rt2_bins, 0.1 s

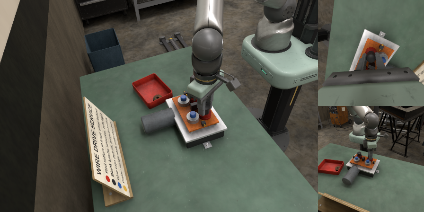R 500 305 103, 0 0 -100, 87 49 0, 26. Camera 727 765 648, -13 -69 -71, -95 30 -12

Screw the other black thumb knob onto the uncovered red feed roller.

0 128 128 128 128 128 83 255
